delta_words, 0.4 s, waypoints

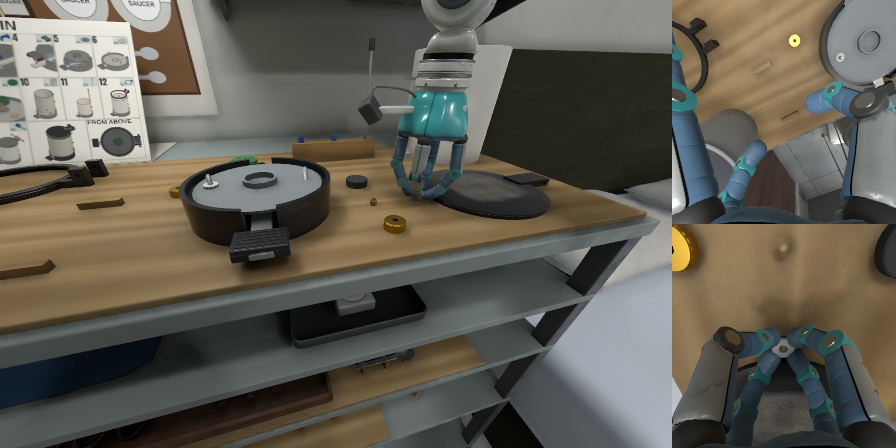R 122 140 323, -1 100 0, 51 1 86, 13, tips 0 -14 122, 13 0 123, 0 13 123, -14 0 123. L -269 -116 262, 0 98 21, 86 -11 49, 48, tips 0 31 117, 92 0 112, 0 -31 118, -93 0 111. Base. Head 0 32. Camera 164, 0 52 85, 100 0 0

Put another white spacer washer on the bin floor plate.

R close 13t500505498i492500496m500492496r508500496 L open 78t500542506i481500511m500458506r520500512 B500500500
